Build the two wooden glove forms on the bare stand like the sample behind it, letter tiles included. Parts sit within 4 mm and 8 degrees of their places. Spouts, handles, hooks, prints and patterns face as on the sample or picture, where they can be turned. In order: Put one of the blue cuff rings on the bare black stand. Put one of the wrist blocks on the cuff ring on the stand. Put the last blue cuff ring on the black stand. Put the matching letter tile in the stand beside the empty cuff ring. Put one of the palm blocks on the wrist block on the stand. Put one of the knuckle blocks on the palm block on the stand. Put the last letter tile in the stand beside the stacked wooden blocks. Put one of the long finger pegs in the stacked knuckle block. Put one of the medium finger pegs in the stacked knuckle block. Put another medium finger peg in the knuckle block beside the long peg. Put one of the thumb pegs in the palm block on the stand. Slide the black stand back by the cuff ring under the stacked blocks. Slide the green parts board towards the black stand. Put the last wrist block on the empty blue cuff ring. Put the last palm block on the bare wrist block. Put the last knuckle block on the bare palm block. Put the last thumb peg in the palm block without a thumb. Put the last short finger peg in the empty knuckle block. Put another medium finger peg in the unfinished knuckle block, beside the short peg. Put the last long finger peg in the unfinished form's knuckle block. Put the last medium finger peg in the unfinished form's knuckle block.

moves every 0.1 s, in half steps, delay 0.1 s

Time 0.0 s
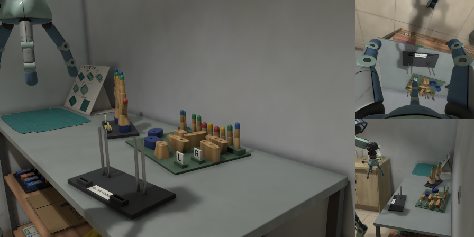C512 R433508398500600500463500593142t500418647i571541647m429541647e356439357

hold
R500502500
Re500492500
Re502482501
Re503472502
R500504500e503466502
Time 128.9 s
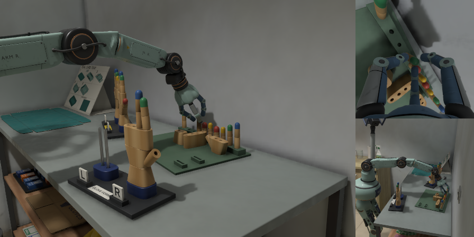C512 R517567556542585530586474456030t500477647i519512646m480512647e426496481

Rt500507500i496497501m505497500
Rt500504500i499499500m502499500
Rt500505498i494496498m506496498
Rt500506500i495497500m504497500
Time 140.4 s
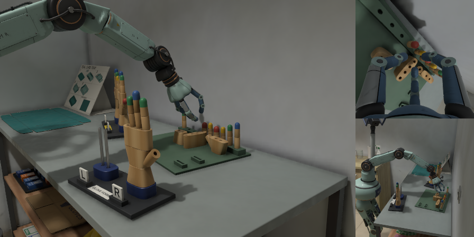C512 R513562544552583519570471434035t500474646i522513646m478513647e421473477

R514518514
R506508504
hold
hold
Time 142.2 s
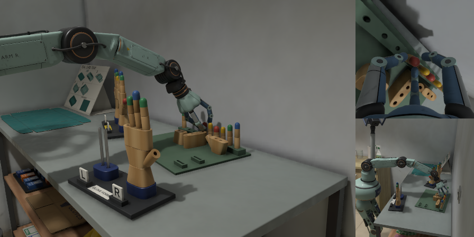C512 R521573549552583520570472435035t500474646i522513646m478513647e426495481

Rt500511500i491495500
Rt500503499i496498499m505497498
Rt500505497i492496496m508495495
Rt500508495i488493493m512493492
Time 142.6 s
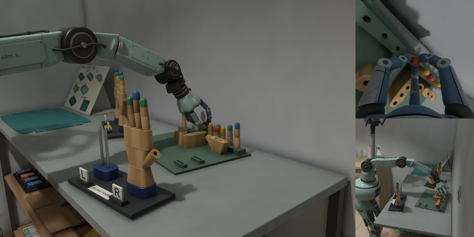C512 R521573549552583520570472435020t500482647i516509647m485509647e426495481

Ri489494494
Rm511494494
hold
hold
R500484500t500515493i482490490m519489489
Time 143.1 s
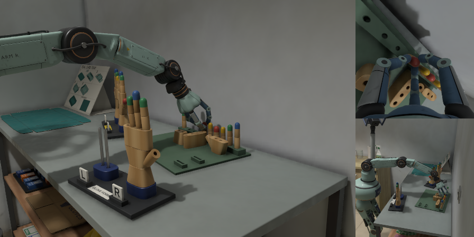C512 R521573549552583520570472435018t500483646i515508645m486508646e426495481

R500466500t500523486i472484479m529483478
R500452496t500525485i470483477m531482476
R498448488502500502500
R493442462504500506500m531482475
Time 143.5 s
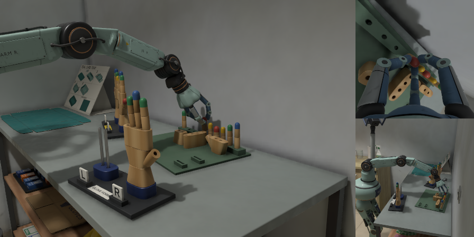C512 R521566548552583520570472435016t500484645i514508645m486508646e426491480

R489442432508502510500
R484454410510502512500
R480472398512500516500
R480484390512500518500
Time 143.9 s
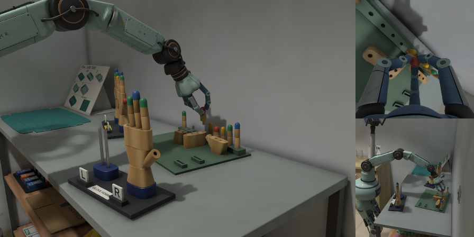C512 R519555536548584525571479433016t500484645i514507645m486508645e425470471

R482490390512502518500
R482492392512502518500
R480492392512500518500
R480490392512500518500
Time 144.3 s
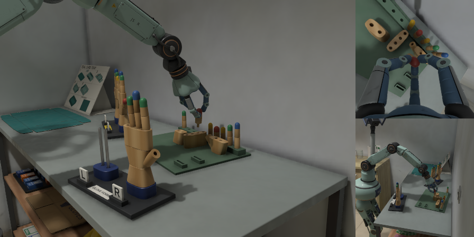C512 R514552512537587533572495431016t500484645i514507645m486508645e424455456

R482490392512502518500
R482492392510502518500
R482494392510500518500
R482492390512500518500
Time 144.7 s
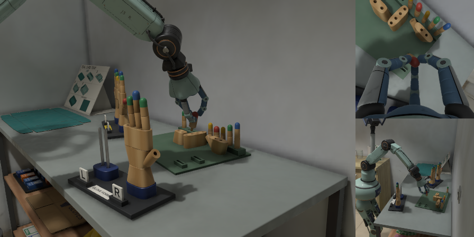C512 R510550491528587540571509430016t500484645i514507645m486508645e423447442

R480492390512500518500
R480492392510500518500
R482492392510502518500
R482492392510502518500
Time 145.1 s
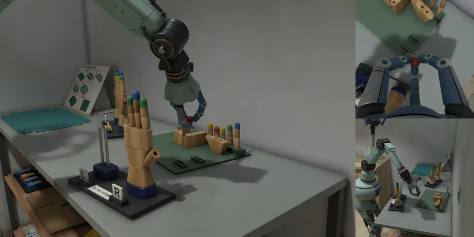C512 R505548464516586549569526432016t500484645i514507645m486508645e424444429

R482492390510500518500
R482492392510500518500
R482492390510500518500
R480494392510500518500
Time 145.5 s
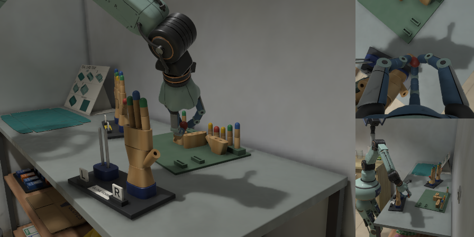C512 R500546440505583556564540434016t500484645i514507645m486508645e425445416

R480494396510500518500
R484496412508500514500i471484478m530481475
R487498430506500512500
R487504464
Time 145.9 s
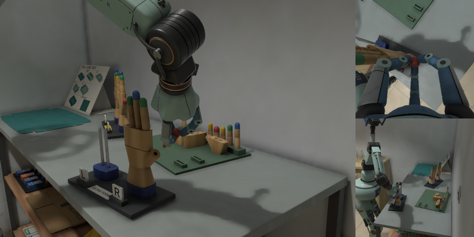C512 R496545418496578562558553438016t500484645i514507645m486508645e428450403

R488510494
R494508506500500502500
hold
R500500502500500500500
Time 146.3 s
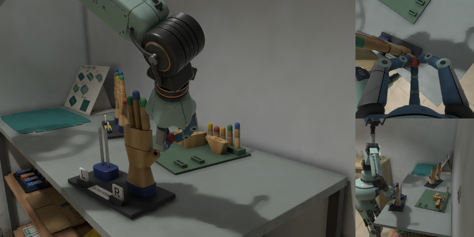C512 R494546414494577563556555438016t500484645i513508645m486507645e428451400

R500500500
hold
R500500500
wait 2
R496506504
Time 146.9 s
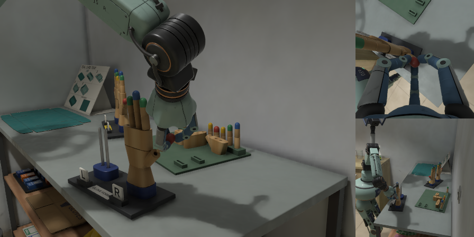C512 R494546414493577563556555438016t500484645i513508645m486507645e428451400

R492510506
R492510506
R494508506
R494508506
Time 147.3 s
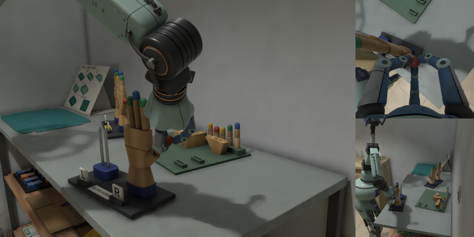C512 R492547415493577563556556438016t500484645i513508645m486507645e428451401

R494508506
hold
hold
hold
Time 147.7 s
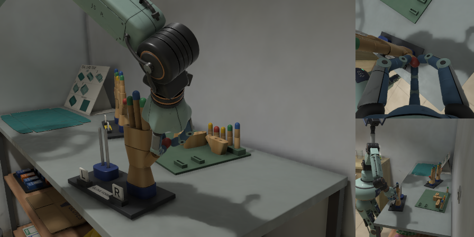C512 R491549417493577563556556438016t500484645i513508645m486507645e428451401

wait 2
R496504502
R494508506
R494510508
R494510508t499525485i472484479
R494510508
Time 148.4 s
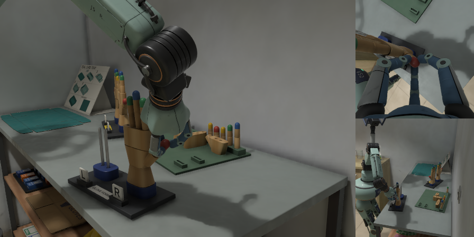C512 R490550418493577563556556438016t500484645i513508645m486507645e428451402

R494508506
R494508506
R494508506500498502500
hold
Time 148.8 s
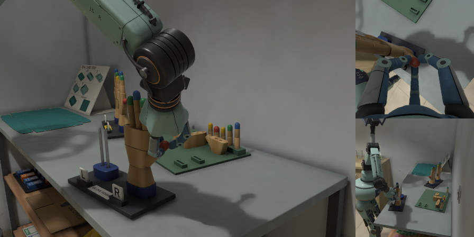C512 R490551418494577563556555438016t500484645i514508645m486508645e428450402

hold
hold
R498504504
R500500502t499519489i478487485m523484483
Rt500507497i492495496m509494496
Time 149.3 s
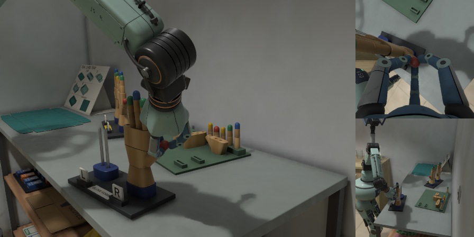C512 R490551418493577563556556439016t500484645i514508645m486508645e428451402

R500502500t500499500i501501500m499501500
Rt500497500i502502500m498502500
Rt500497500i503502500m497502500
hold
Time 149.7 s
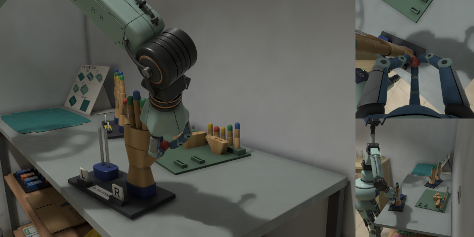C512 R490551418492577563556556439021t500481645i516509645m484509646e428451402

hold
hold
R502498498
R506488492
R510478488t500501500i499499500m501499500
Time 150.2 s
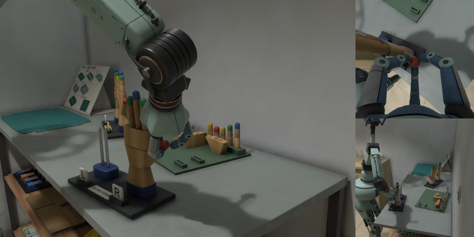C512 R490551418492577563556556439025t500480645i518510645m482510646e428451402

R514480506498500496500t500500501i500500501m499500500
R519486534494500492500t500499501i501501501m499501500
R521496568492500488500t500498501
R522506594490500484500m499499500
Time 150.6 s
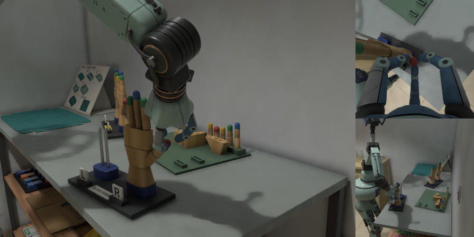C512 R493547419495579562558553438026t500480646i518510646m481512646e428449404

R520516618490500482500m507493499
R523526636492498482500m512488500
R521526632494498484500m509483500
R518516616492500484500m508482499
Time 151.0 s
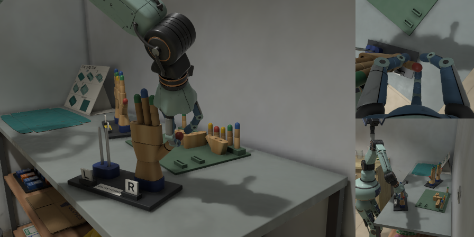C512 R498547435503584554563540434035t500478646i518511646m477524646e425445416

R516514608490500482500m505485498
R516512606490500482500
R516512614492498484500m506486497
R518512618490498484500m510483495
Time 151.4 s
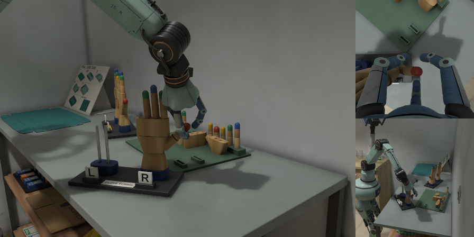C512 R504551461515587546569525432033t500478647i518511646m478520649e424445428

R516512622490500482500m514476494
R516516624490500482500m514475493
R514518624490500484500m513474492
R514520624488502484500m514474492
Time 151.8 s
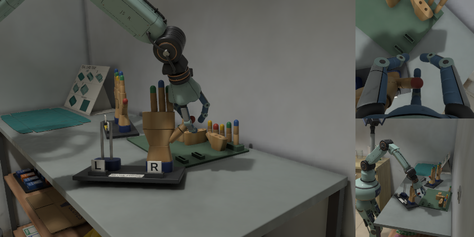C512 R509553483525589539573510432033t500478647i518511646m477520648e424448440

R514520624488502482500m513477492
R514518624490502480500m513479492
R516514624488502480500m513481493
R518512622488502480500
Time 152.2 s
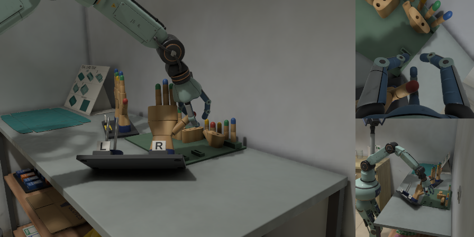C512 R514557506533589531574495433028t500478647i518511646m478508646e425456454

R520508618488504482500m512486494
R516506610488504484500m510488495
R512510590488502486500m506496498
R515514564490502488500m494512505
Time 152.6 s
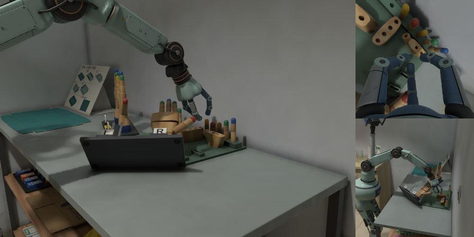C512 R518559530544587523573480435021t500478647i518511646m489494641e426470469

R515514536t500499500i501500500m490515506
R510514514m491514505
R506508502500500498500m494509502
R502504500i501501501
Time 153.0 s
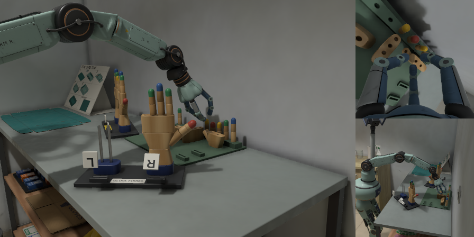C512 R521562539548586519571474435026t500478647i519511646m483506645e427481475

hold
hold
hold
hold
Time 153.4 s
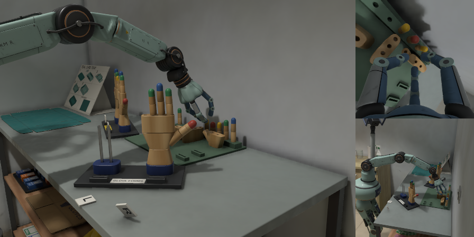C512 R522563539549585518571473435030t500477647i520512647m480511646e427482475

hold
hold
R496498512502498496500
R490498526504498492500
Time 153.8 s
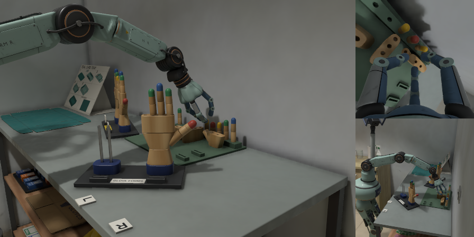C512 R522563539549585518571473435030t500477647i520512647m480511646e427482475

R485498544506496488500
R481498558508494484500
R483500558508496482500
R489504548506496486500
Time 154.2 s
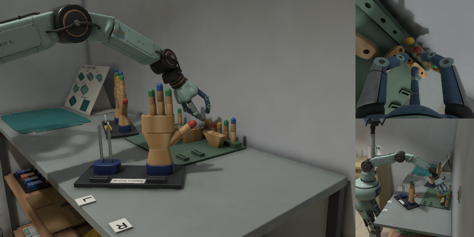C512 R519562548555580524571470436030t500477647i520512647m480511646e424481479

R498508528504498492500
R506510512
R506506504
hold
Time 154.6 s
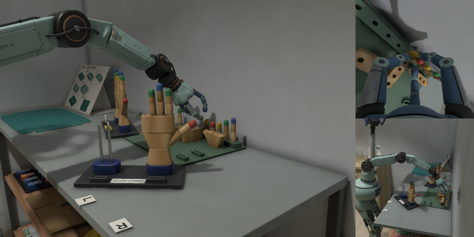C512 R518563555561575527569467436030t500477647i520512647m480511646e422485482

hold
hold
hold
R508510502
R516522504498500500500
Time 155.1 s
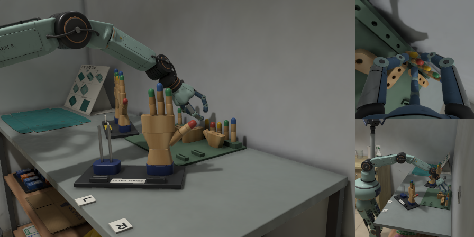C512 R519564555561575527569467436030t500477647i520512647m480511646e422485482

R520528506
R520526508
R516520508
R510514504
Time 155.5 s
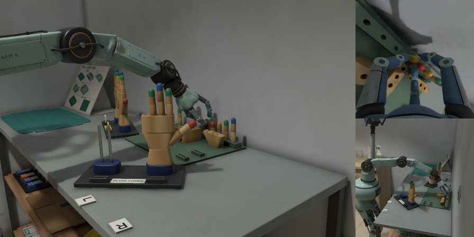C512 R523569556560575526569466436030t500477647i520512647m480511646e424495483

R506506502
hold
hold
Rt500506500i494496499m504498500
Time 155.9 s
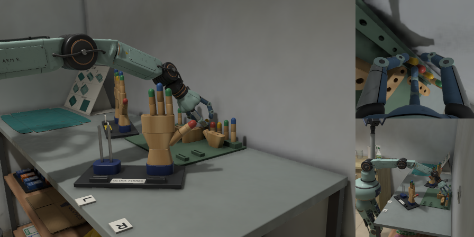C512 R524571557561575526569466436030t500477647i520512647m480511646e425500483

Rt500511500i490494499m510495500
Rt500508500i493496499m507496500
Rt500503498i495497498m505497498
Rt500505496i491495495m508495495
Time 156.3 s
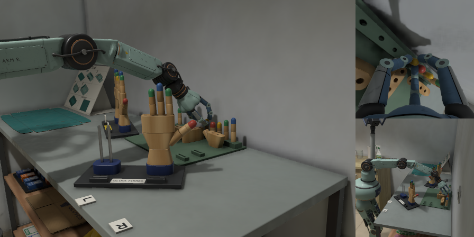C512 R524570557561575526569466436016t500485647i514508647m486508647e425500483

Rt500509495i488493493m511493493
Ri489494494
Rt500508497i490495495
hold
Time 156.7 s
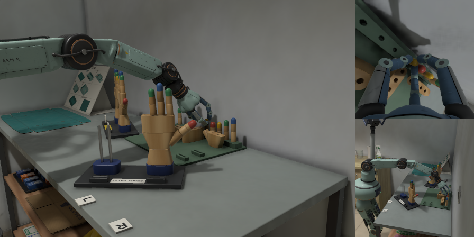C512 R524571557561575526569466436013t500486645i512507645m487508645e425500483

hold
R500486500t500514493i482490489m519490489
R500470500t500523486i472484478m528484478
R498458496498500500500t500525484i470483475m531482475
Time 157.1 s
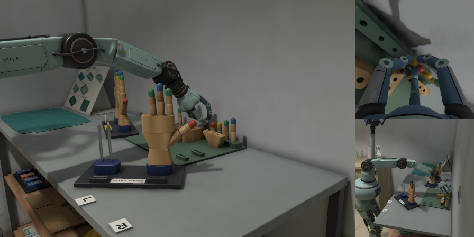C512 R524568557561575526569466436012t500486645i512506645m487508645e425499483

R496452490496496502500
R488450472488490506500i471484477
R479448454480484510500
R473450444478478512500
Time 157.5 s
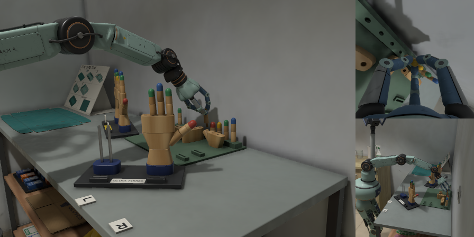C512 R522558553557578524573464442011t500487645i511506644m487508645e424489481

R473452440476476514500
R473456438476476514500
R473460440478474514500
R473462438478474516500
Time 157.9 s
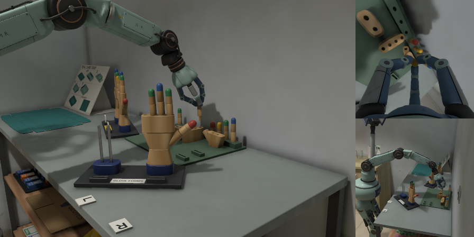C512 R516548540546587520585464463011t500487645i511506644m487508645e423472474

R473462438478474516500
R473464438482472516500
R473466438484472518500
R473466436484472518500
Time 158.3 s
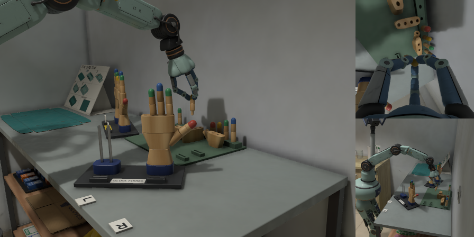C512 R510541528534593515594469483011t500487645i511506644m487508645e421462467

R473468436486470516500
R471468436488470516500
R471470436490470516500
R473472436492468516500
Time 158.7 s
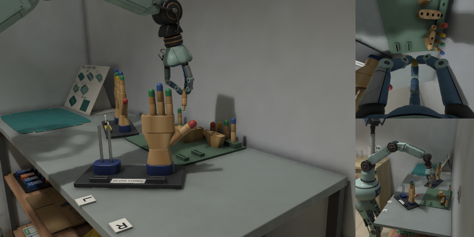C512 R502533512518598511598481510011t500487645i511506644m487508645e420454460

R473474436494468516500
R473476434496468516500
R471478434498468516500
R471480432500468516500
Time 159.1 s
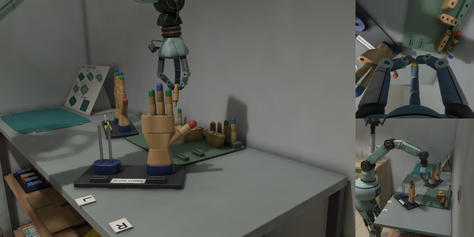C512 R496528498504599511594493535010t500487645i511506644m487508645e418447453

R471482434502468514500m530481475
R471484434506468514500
R471486434508468514500
R471490432512468512500
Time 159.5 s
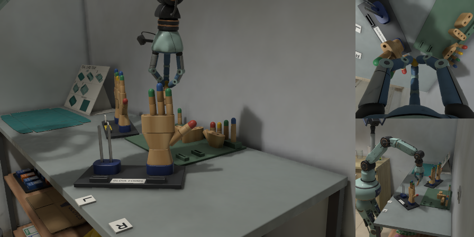C512 R490524486492599513585500553010t500487645i511506644m487507645e416442445

R471492432514468510500
R471496434514470510500
R473500436516470508500
R471502434520470508500
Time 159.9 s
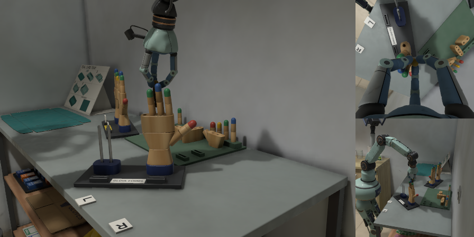C512 R482522470480596521567498574010t500488645i511505644m488509645e414437437

R469502433520470508500i471488479m529478474
R467502429520470508500t499519487i471488478m526475474
R469504425520472506500t500516489i469496480m520469476
R471504430520474504500t500513492i474497483m512470482
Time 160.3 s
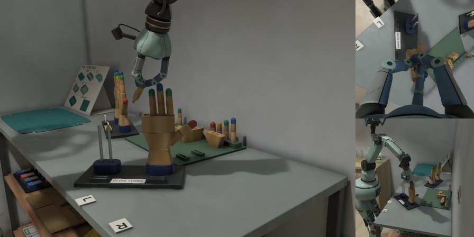C512 R475522456470590531550487586000t500498639i509494641m505508637e413435429

R473502438522474504500t500510495i475497485m506486493
R475504446520476504500t500509495i476498486m505487494
R481508454516480502500t500491506i498511504m485499509
R490512474510488500500t500499501i487505497m495493503
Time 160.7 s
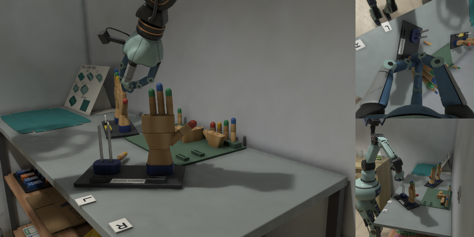C512 R469523443462584539534474590000t500498641i510494642m507506637e413435422

R496514492t500492505i501509504m485502509
R498510500m488501507
hold
Rt500497502i498505501m493499503
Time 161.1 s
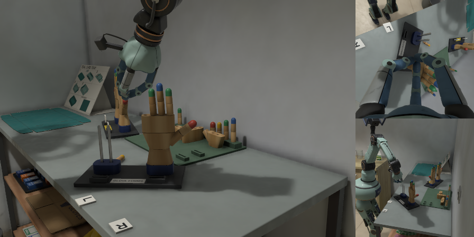C512 R468525440461583540530471591004t500490645i512501646m494507645e414435421

Ri499504501
R500502500i499503500
R498514498m499499500e500512500
R496532496e498534500
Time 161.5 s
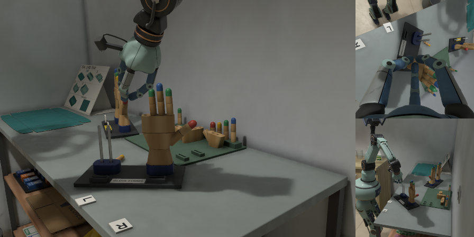C512 R468525440461583540531471591007t500489647i510506647m490506647e414435421

R496546496500500502500e496554502
R496546498e496558502
R502542502e496552502
R506538506500500498500e494546502
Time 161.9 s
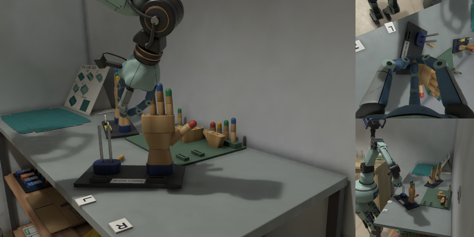C512 R467535439460583539531472591007t500489647i510506646m490505647e414445421

R506524504e492542502
R502508502e492528500
hold
hold
